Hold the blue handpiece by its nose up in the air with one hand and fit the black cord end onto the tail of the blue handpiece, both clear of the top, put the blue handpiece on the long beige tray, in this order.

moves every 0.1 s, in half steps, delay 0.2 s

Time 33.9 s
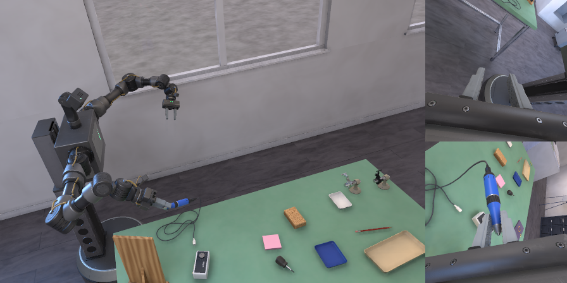C535 R431760500582557502555422470017e323748482 L404782721501558418409466475041e336735777

hold
hold
hold
hold
hold
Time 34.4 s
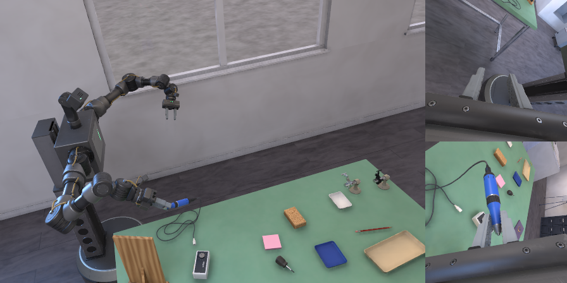C535 R431760500582557502555422470017e323748482 L404782721501558418409466475041e336735777

B501500500
B505500499
B510500498
B514500497
B518500497
B523500496
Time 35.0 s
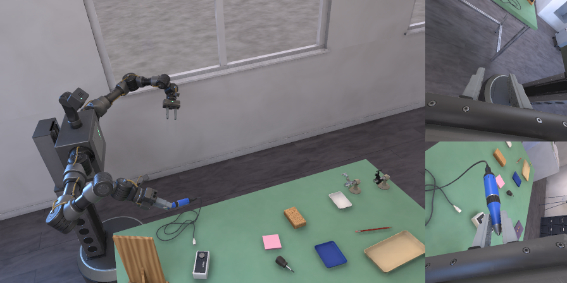C535 R433760501582557502555422470017e326748483 L407782721501558419409466475041e340735777

B527500495
B531500493
B534500493
B539500493
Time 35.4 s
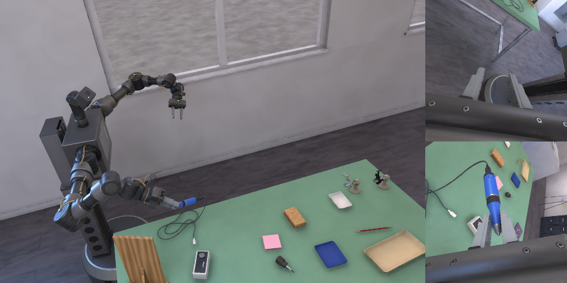C535 R442760501582557501554422469017e336748485 L419782722500558418409466476041e353735779

B543500492
B546499491
B550499491
B553500493
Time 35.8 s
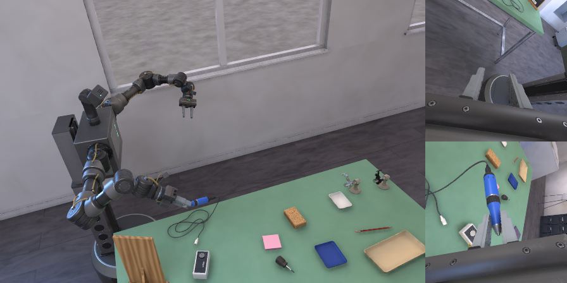C535 R457760501582557499554422468017e350748487 L438782723498558419408466478041e375735781

B556500493
B560499489
B561499488
B563499491
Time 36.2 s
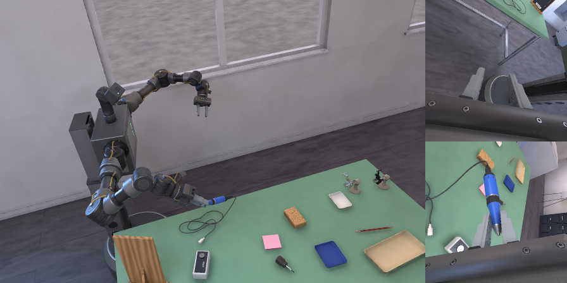C535 R477760501582557497553422467017e370748490 L464782723496558419408466481041e403735783

B565499491
B568499489
B569499489
B571499489
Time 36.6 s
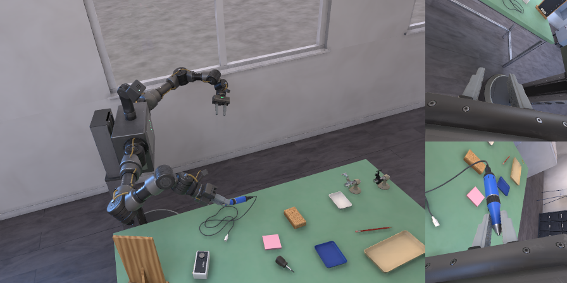C535 R500760500582557494551422465017e394748493 L495782722493558419407466484041e437735784

B572499489
B574499488
B574499488
B573499488
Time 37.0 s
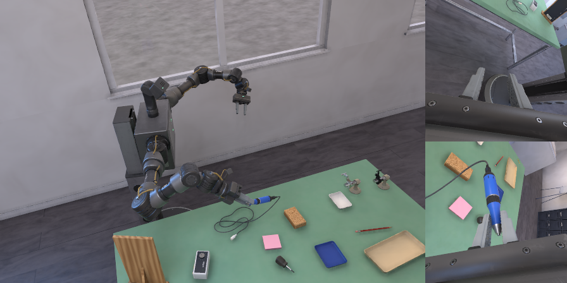C535 R526760498582557491550422463017e420748495 L529782721490558419407466488041e473735785

B575499488
B573499488
B574499489
B572499489
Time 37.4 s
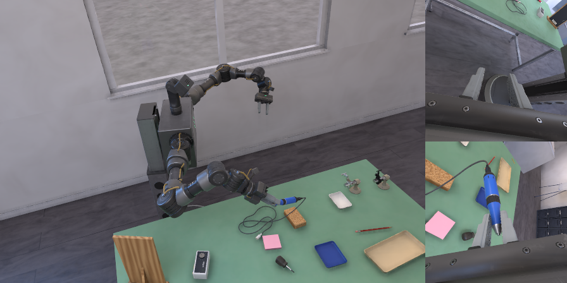C535 R553760496581557488549422461017e447748496 L564782717486558420406466491041e511735784

B573499489
B571499488
B569499489
B568499489
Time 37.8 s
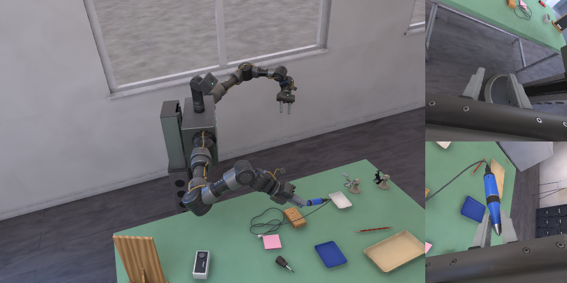C535 R579760492581557485547422459017e472748496 L599782713484558420406466495041e548735781

B564500490
B563500490
B561499489
B558499488
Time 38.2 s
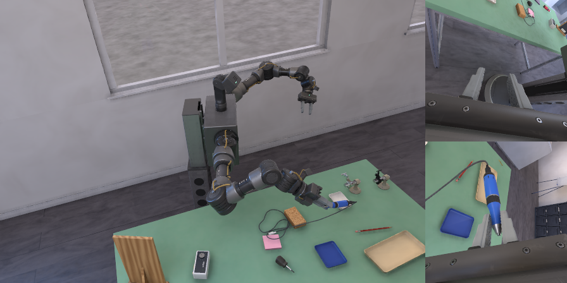C535 R603760488580557483546422458017e497748496 L630782708481558421406466498041e580735778

B554500492
B552500493
B548500491
B544500491
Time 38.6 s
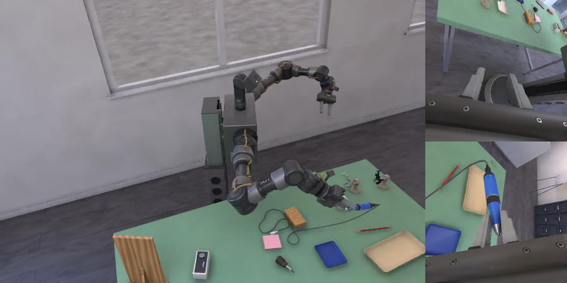C535 R624760483580557480545422456017e517748494 L657782703479558421406466500041e609735774

B541500493
B538500493
B534500494
B529500495
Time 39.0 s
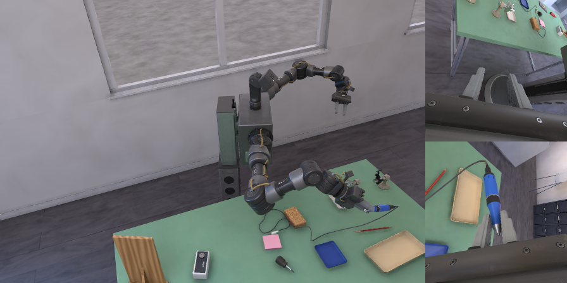C535 R639760479579557478544422455017e531748493 L677782698477558422406466503041e630735771

B525500495
B521500496
B516500497
B511500498
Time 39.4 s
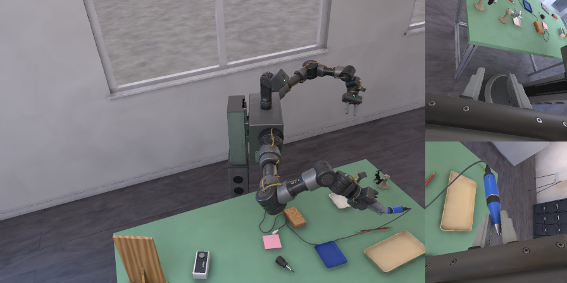C535 R649760477579557477543422455017e541748492 L690782695475558422406466504041e643735769

B507500499
hold
hold
hold
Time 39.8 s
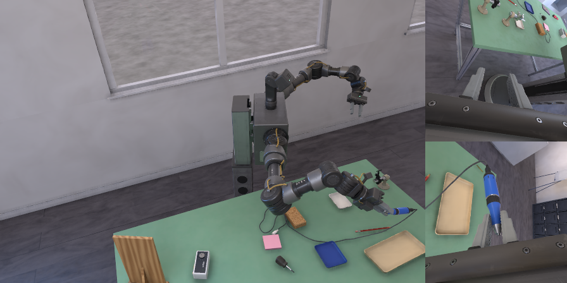C535 R652760476579557477543422454017e543748492 L695782694475558422406466505041e647735768

hold
hold
hold
R504524498
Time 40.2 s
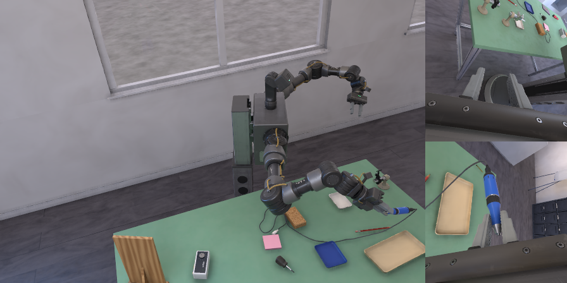C535 R652760476579557477543422454017e543748492 L695782694475558422406466505041e647735768

R507552497501500497500
R511576495503498496500
R513588494505498496500
R513596494
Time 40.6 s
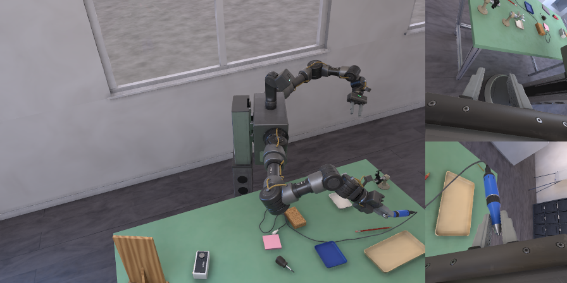C535 R653768475579556477542422454017e540748493 L695782694475558422406466505041e647735768

R513598494503498496500
R512598492505498496500
R512598492505500497500
R510594493511502499500
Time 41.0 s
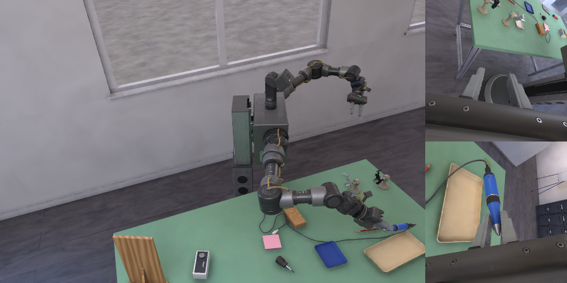C535 R657789474581555480541422453017e538749493 L695782694475558422406466505041e647735768

R506590495518502500500
R502574499524504500500
R498562501527506501500
R496550502528506502500
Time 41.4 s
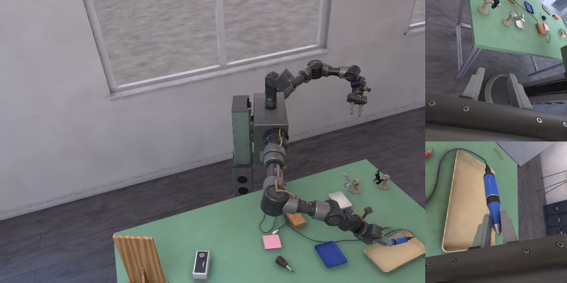C535 R659809472581557485541428444017e543751492 L695782694475558422406466505041e647735768

R496542502529506504500
R498526501530504503500
R498516501532504503500
R498508501532504503500
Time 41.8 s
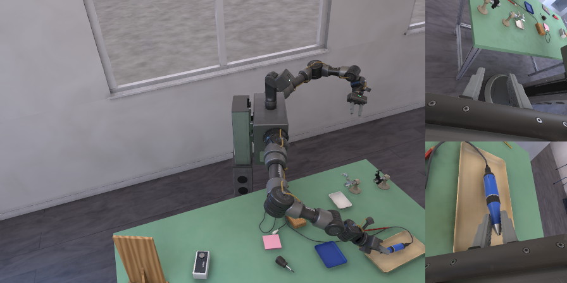C535 R658820473579561494539442428017e547753491 L695782694475558422406466505041e647735768

R498508501530502503500
R498508501530502503500
R500508500530504503500
R500506500532504503500
